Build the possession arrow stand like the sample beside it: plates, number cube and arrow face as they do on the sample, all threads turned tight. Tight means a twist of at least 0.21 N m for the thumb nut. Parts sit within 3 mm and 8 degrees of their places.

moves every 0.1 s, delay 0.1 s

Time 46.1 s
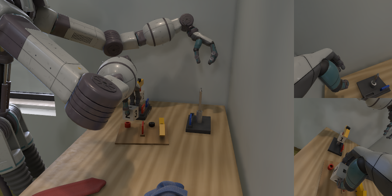C517 R480600558500600500547500589051t521523653i533594654m509594654e466552420 L577561630492593464402500520041t521472653i530412654m506411654e448539642

R539448511500524500500e524486527
R546455513500526500500e524486531
R551460514499527499500e524487537
R554466516499527499500e523488541
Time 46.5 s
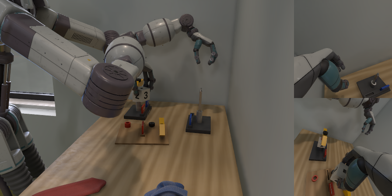C517 R493582562499600500571501571051t521523653i533594654m509594654e473548428 L577561630492593464402500520041t521472653i530412654m506411654e449539643

R557471517500528499500e522488543
R560478518500528499500e520490546
R562481518499528499500e518488548
R563485518499527499500e516487550
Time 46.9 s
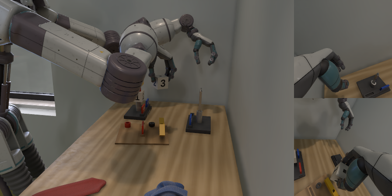C517 R519569569498600500594501534051t521523653i533594654m509594654e483542450 L577561630492593464402500520041t521472653i530412654m506411654e449539643

R563489518499526498500e514487550
R563496518500525498500e511487550
R563499518500523498500e509486550
R560503517499519498500e506486548
